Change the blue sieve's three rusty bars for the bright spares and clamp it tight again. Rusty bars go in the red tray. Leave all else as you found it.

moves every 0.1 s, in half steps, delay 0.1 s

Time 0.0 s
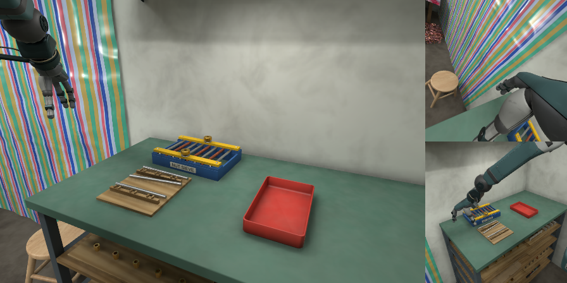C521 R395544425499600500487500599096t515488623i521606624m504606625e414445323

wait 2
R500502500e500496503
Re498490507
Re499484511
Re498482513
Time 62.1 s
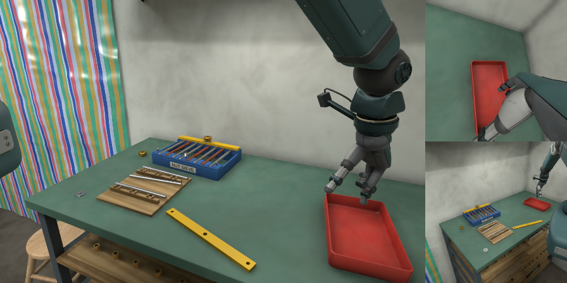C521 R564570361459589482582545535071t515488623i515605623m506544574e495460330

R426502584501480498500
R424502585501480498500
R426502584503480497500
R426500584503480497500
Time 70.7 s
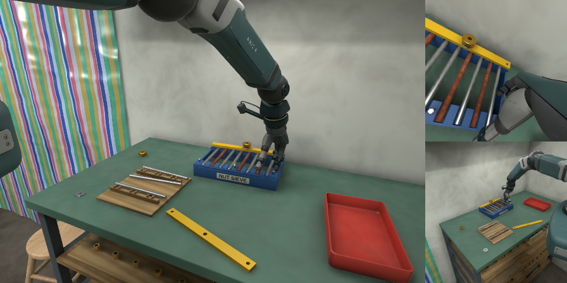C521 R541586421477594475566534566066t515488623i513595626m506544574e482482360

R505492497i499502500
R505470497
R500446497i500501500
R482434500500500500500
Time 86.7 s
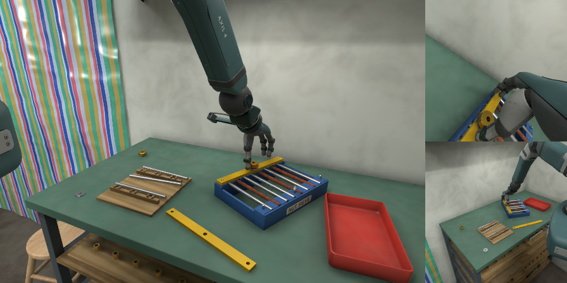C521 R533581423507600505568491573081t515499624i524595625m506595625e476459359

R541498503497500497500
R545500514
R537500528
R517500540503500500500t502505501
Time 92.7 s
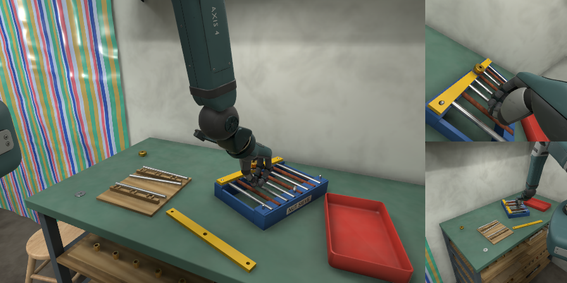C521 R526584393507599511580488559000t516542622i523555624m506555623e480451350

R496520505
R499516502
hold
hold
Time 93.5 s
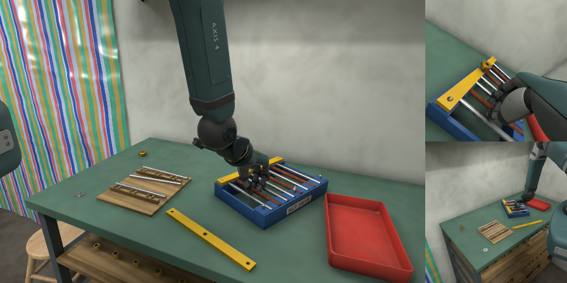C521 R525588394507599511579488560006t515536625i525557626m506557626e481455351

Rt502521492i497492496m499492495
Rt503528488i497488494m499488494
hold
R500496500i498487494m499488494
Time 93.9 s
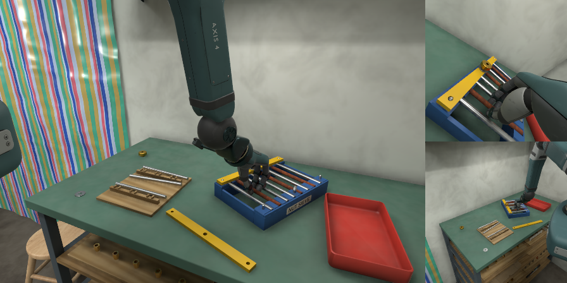C521 R525588394507599511579488560004t515538624i524557625m507557625e481456351

R500490500i497487495
R500488500
R501490498
R505494494498500499500
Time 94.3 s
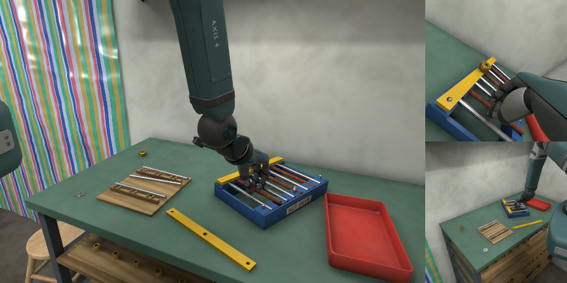C521 R525587394507599511579488560004t515538624i523557625m507557625e481454351

R509496489
R511498483497500497500
R511502483t503520492i499490496m499491496
R509502489498500499500t501507498i500497499m500497499
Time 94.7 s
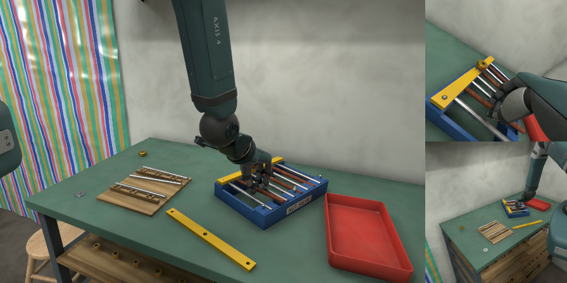C521 R527586392508599509579488560004t515538624i523557625m507557625e481454350

R504502495t500499500i500501500m500501500
Rt500497500i499503500m500503500
Rt500497500i499503500m500503500
hold
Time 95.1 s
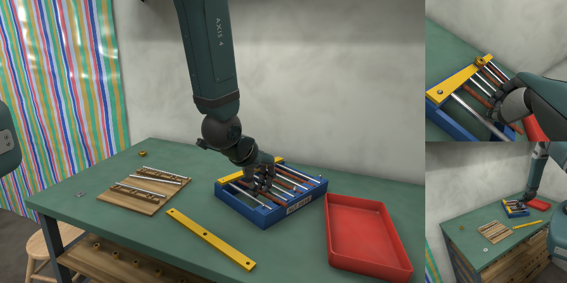C521 R528587390509599508579488560008t515536625i523559626m507559625e482454349

Rt500498500i500501500m500499500
Rm500499500
Ri501500500m499500500
hold
R500498500
R500486500
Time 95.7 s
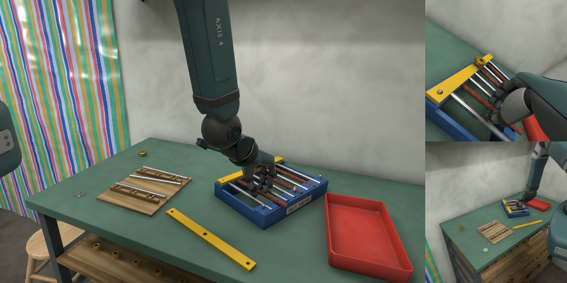C521 R528587390509599509579488560012t515533625i524561626m506560625e482454349

R503474503t500502500i500499500
R512474510t500501500m500499500
R528482523502502501500
R549490538i500499500
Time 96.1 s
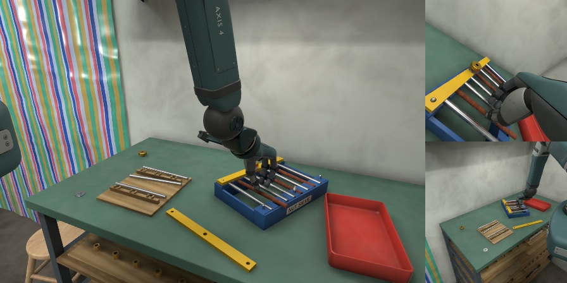C521 R530582391509599509579488560011t515534625i524560626m506560625e481451348

R563490549502502501500
R564490551502502501500
R554492545
R531496525
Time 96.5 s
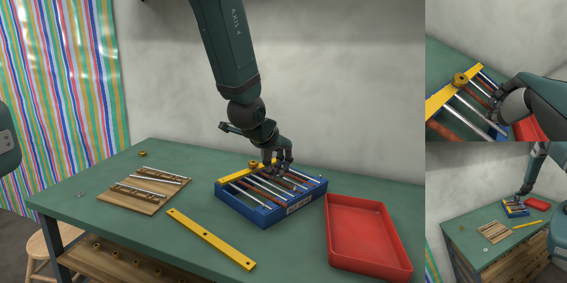C521 R542581401508599509580488558010t515534625i524559626m506560625e482455349

R511498509
hold
hold
R495512509
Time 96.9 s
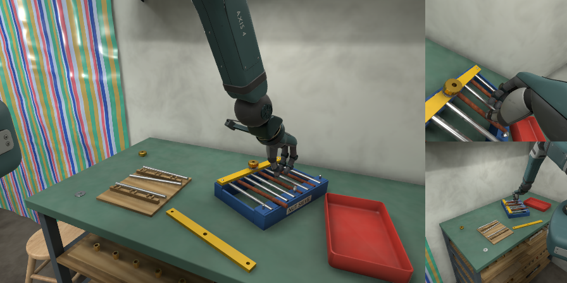C521 R544580403508599510580488558010t515534625i524559626m506560625e483457350

R489524517500498500500
R488530518500496500500
R491528511
R496524505
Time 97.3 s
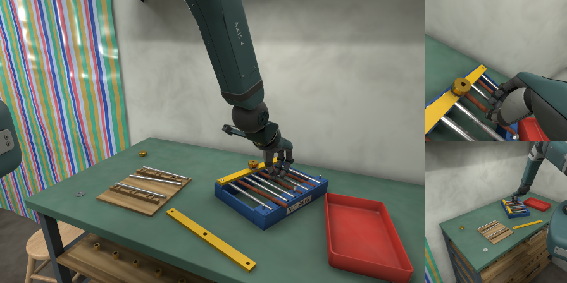C521 R543585406508599510579488560010t515534625i524559626m506560625e483460352

R499520502
R499512502
hold
hold
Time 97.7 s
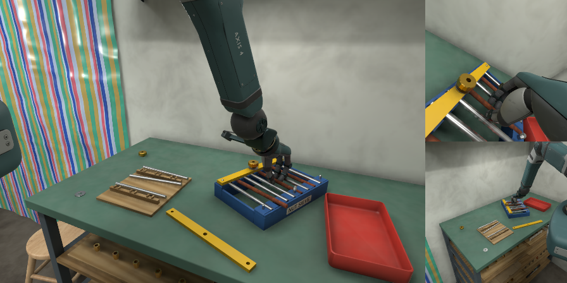C521 R542588406508599510579488560010t515534625i524559626m506559625e483463353

Rt500506500i500495500m500496501
hold
Rt500504499i500494499m500501500
Rt501510496i499495498m500497497
Rt502520492i498491496m500492495
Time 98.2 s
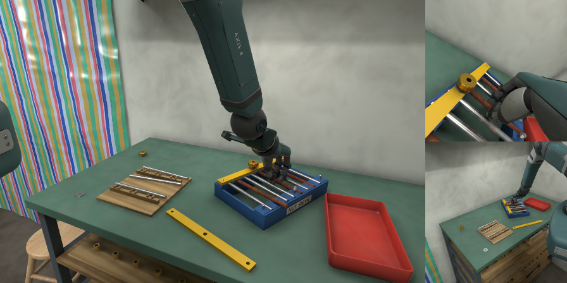C521 R542588406508599510579488560007t515535626i524557626m506557626e483463353

Rt503527488i497488494m499488494
R500500500
R500496500i497487495
R500490500
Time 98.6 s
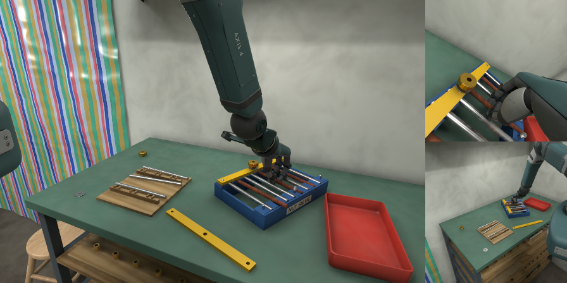C521 R542588406508599510579488560004t515538624i524557625m506557624e484464353

R502488501
R501490498
R505494494
R510496488498500499500
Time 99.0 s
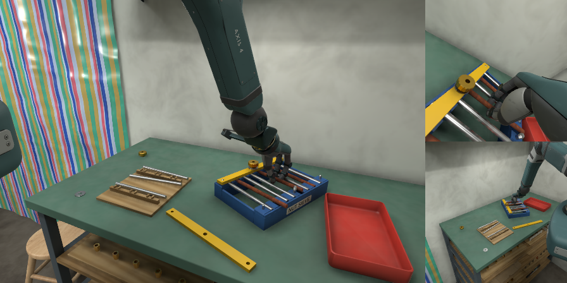C521 R542587406508599510579488560004t515538624i524557626m505557624e483462353

R513498485497500497500
R513500485t502519493i498490496m500491496
R509500489t501507498i499496499m500497499
Rt500499500i500501500m500501500
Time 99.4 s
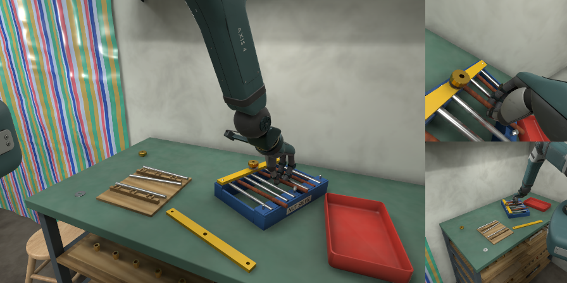C521 R545587403509599508579488560004t515538624i524557626m506557624e484462351

Rt500497500i500503500m500503500
Ri500503500m500503500
hold
Rt500499500i500502500m500499500
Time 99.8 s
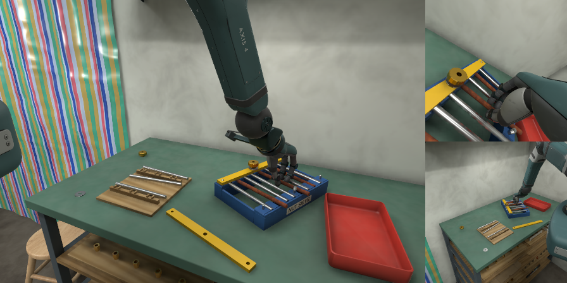C521 R545587403509599508579488560010t515534624i524560626m506560625e485462351

Rm500499500
Rm501500500
R500488500
R500478500
R506474505i500499500
R515480513t501501500
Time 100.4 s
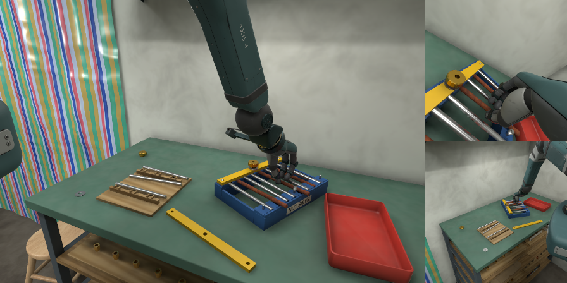C521 R545584403509599508579488560012t515534624i524561626m507560625e484460350

R529486524502502501500i500498500m500499501
R540492533
R543492536502502501500m500499500
R539494532502502501500
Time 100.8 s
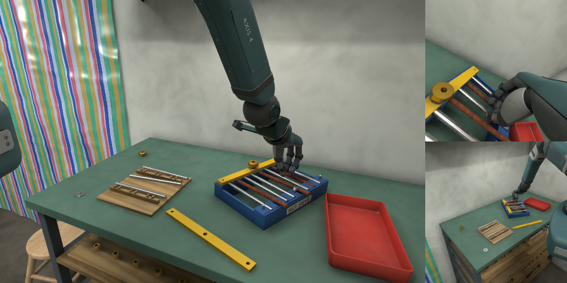C521 R551581407508599509580488559010t515535624i524559626m507560626e484461351

R525494520
hold
R502498501501500498500
hold
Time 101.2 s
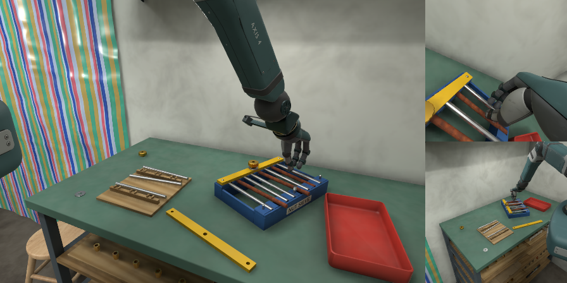C521 R556580412508599509580488558009t515535624i524559626m507559625e485465352

hold
R494512508500498500500
R486524517
R484530516500498500500
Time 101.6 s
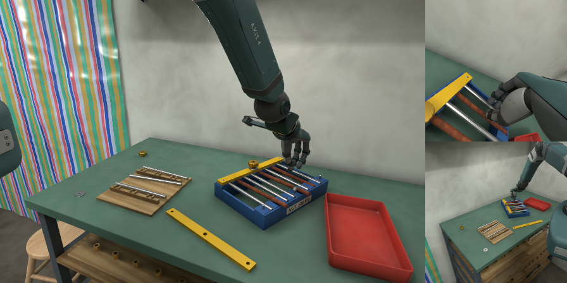C521 R556581412508599510580488558009t515535624i524559626m507559625e485466352

R490530510500498500500
R496524505
R499520502
R499510502
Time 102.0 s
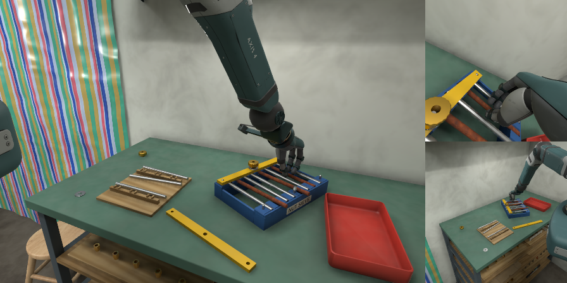C521 R554587415508599510579488560009t515535624i524559626m507559625e485471354

hold
hold
R500502500t500505500i500494500m500496500
hold
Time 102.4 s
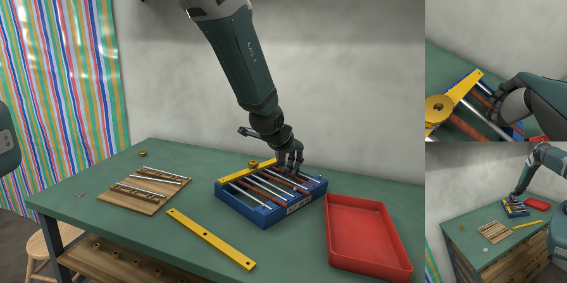C521 R553588415508599510579488560009t515535624i524559626m507559625e485472354

Rt500501500i499497499m499500500
Rt501510496i498495497m499497498
Rt502519492i497491496m499492496
Rt503526488i497487494m499489494
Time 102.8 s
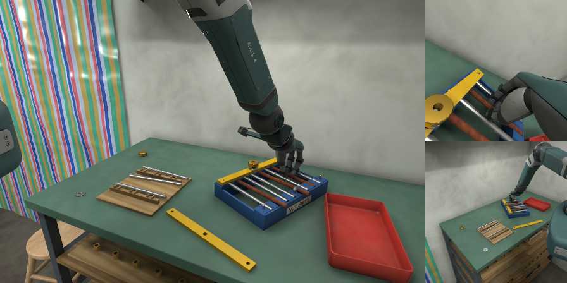C521 R554588415508599510579488560007t515536625i524557626m506558625e485472354

R500498500
R500492500t503524490i497486495m499489495
R500490500m500489495
R501488498i498486495
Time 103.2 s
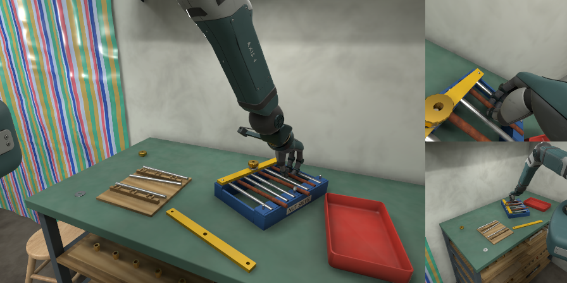C521 R553588415508599510579488560004t515538624i523557625m505557624e485471354

R504492495
R508494491498500499500
R511498486
R514498483498500499500
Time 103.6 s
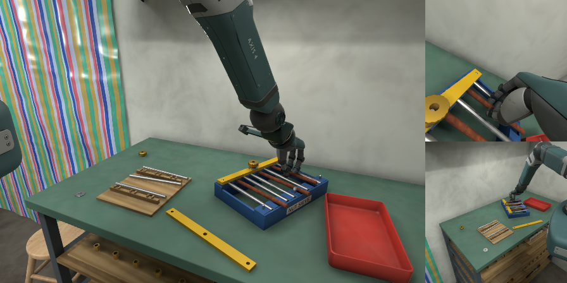C521 R554587414508599509579488560004t516538624i525556626m507557625e485470353

R510500485498500499500t501513496i498493498m499494498
Rt500501500i499500500m500499500
R501500498t500498500i500502500m500502500
Rt500497500i500503500m500503500
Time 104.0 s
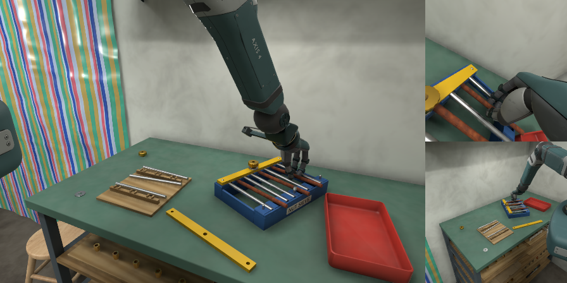C521 R556587411509599508579488560006t515536624i524557626m506557625e486470352

Rt500498499
Ri500502500
Rt500499500i500502500
Ri500501499
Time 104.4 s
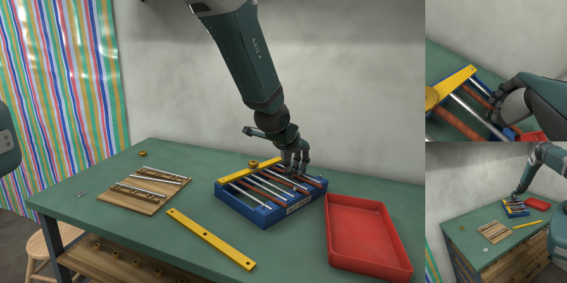C521 R556587411509599508579488560011t515534624i524560626m506560625e486470352

hold
hold
R500494500
R500484500i499500500
R503476497
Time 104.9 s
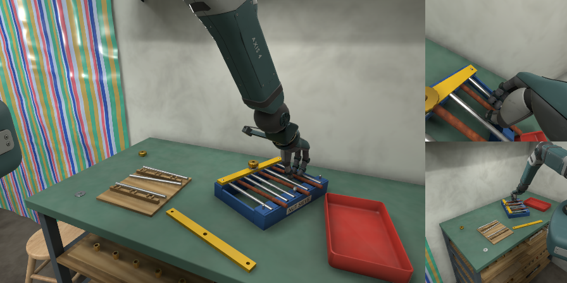C521 R556586411509599508579488560012t515533624i524561625m506560625e486470352

R505476494497502503500
R513480487495504506500t500503500i500499500m500499500
R522484482494504508500t501510497i500496499m500496498
R521488484494504508500t500504499i500499500m500498500
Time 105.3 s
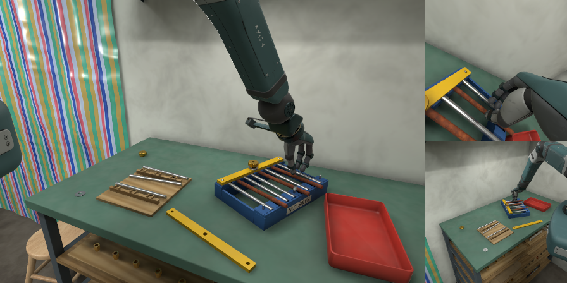C521 R558581409507600506580491559010t515534624i524560625m506560625e486467351

Rt500498501m500500501
R503498497i500501501m500502501
hold
Rt500499500
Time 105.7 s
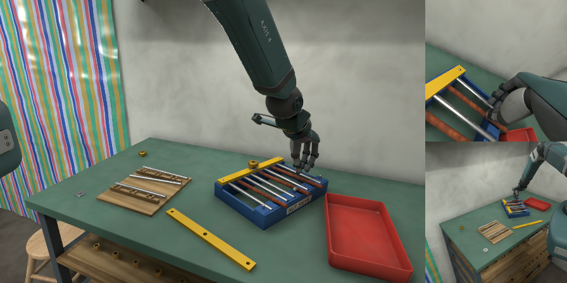C521 R560580408504600504581495558009t515535625i524560625m506559625e487466350

Rt499498500i500502500
Rt499489502i500513503m499493494
R500500500t499473502i499529502m499483476
Rt500461500i493536500m500485461
Rt501467498i493532496m501493459
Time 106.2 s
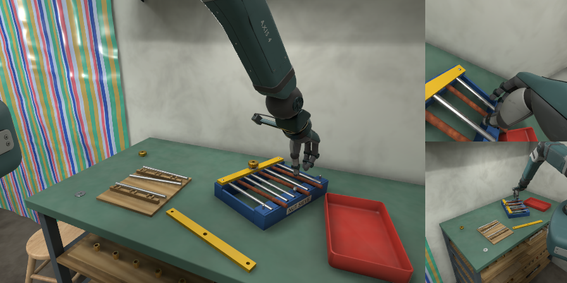C521 R560580407504600504581494558030t514518627i523579629m505546610e487466350

Rt501477496i494520495m501499476
Ri497509497m500500490
Rm500500496
Rm500501497
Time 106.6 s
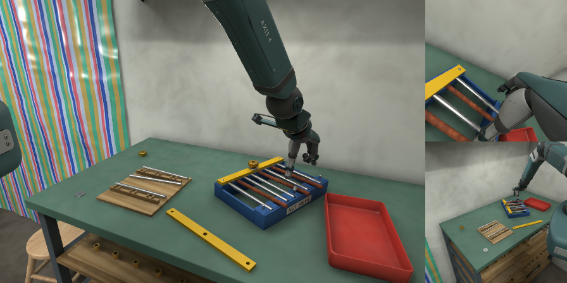C521 R560580407504600504581495558069t515489623i516604624m506543577e487466350

Rt500502501i499497501
R500486500t500504502i500495502m500500499
R500472500t500502501i500498501
Rt500512501i500489501
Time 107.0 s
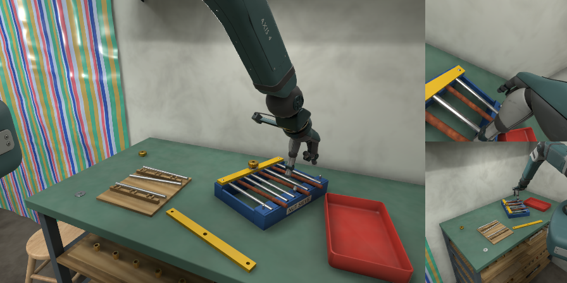C521 R560578407504600504581495558066t515491624i515602625m506543574e487464349

R500502500t500512500i500488500
R498526499i500489498
R500536500i500491490
R500526500t500501497i501488482
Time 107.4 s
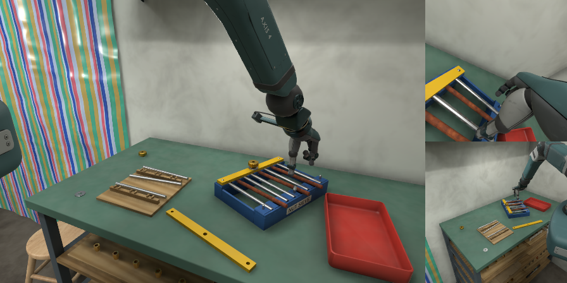C521 R560580407504600504581495558047t516504625i516589624m506543574e487465349

Rt500506493i501490485
Rt501511485i501491491
Rt500511484i501490498
Rt500510488i501488500
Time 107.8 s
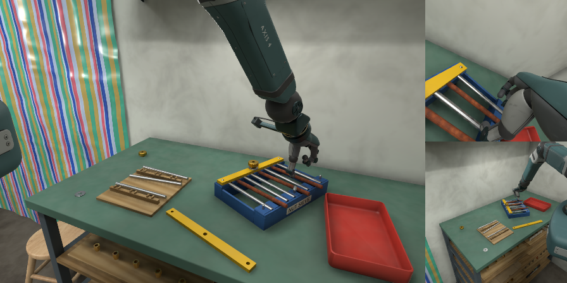C521 R560582407504600504581495558031t517513615i517575608m506543574e487468350

Rt500510495i501488500
Rt501510498i500495500
Rt501510500i500496500
Rt501507500
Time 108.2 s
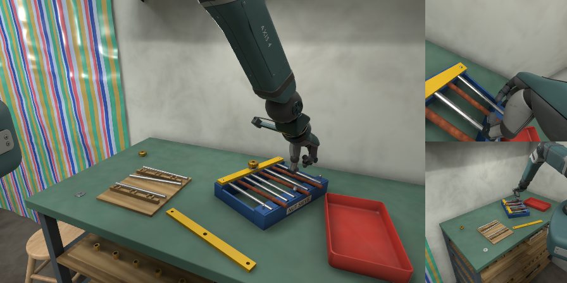C521 R560582407504600504581495558014t517524607i518563608m506543574e487468350

Rt500505500i500499499
Rt500501498i501493497m500501499
Rt500502500i500499500m500501500
Rt501502500
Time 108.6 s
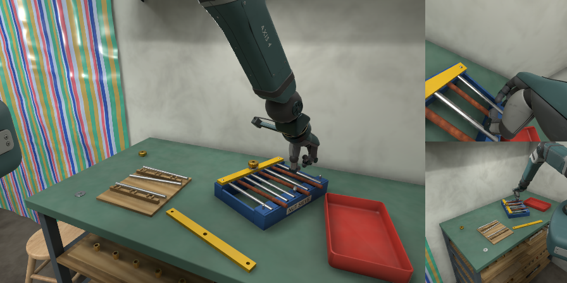C521 R560582407504600504581495558006t517530606i518559607m506543573e487468350

Rt501501500i500499500
Rt501506497i501493497m500500498
Rt500501500i500501500m500500501
Rm500500501
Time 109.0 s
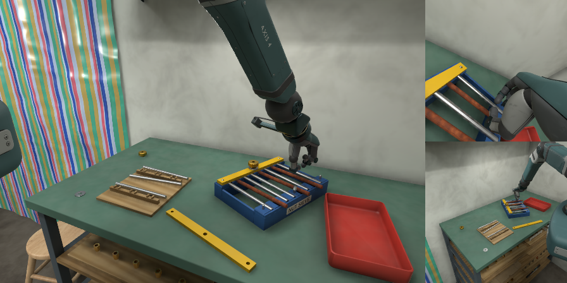C521 R560582407504600504581495558001t518534605i519557606m506544573e487468350

Ri499504502
hold
hold
R494514511500498500500
R486526520500496500500
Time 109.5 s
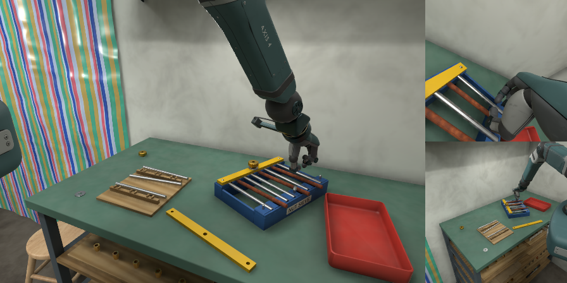C521 R560583407504600504581494558004t518533606i518561608m506544574e487468350

R485532521500496500500
R489530517500496500500
R492526509
R496518505
